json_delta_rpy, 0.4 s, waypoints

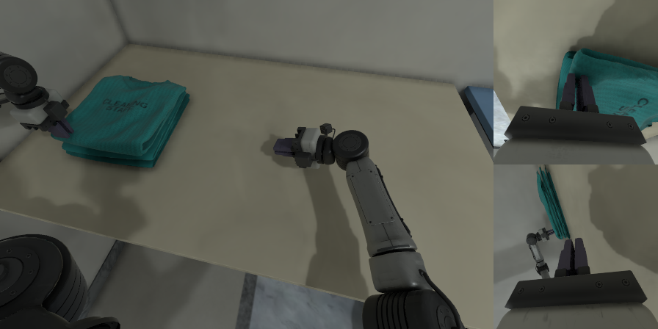R 530 286 60, -37 85 -38, 15 -34 -93, 4. L 114 699 81, 0 0 -100, 76 65 0, 7. Base. Head 49 54. Camera 208 55 518, 38 44 -81, 75 -66 0

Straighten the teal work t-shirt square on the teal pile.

{"right": {"position": {"x": 0.1, "y": 0.1, "z": 0.1}, "grip": 0.07}, "left": {"position": {"x": 0.9, "y": -0.1, "z": -18.2}, "rotation": {"roll": 0.0, "pitch": -0.1, "yaw": 0.0}, "grip": 0.09}}
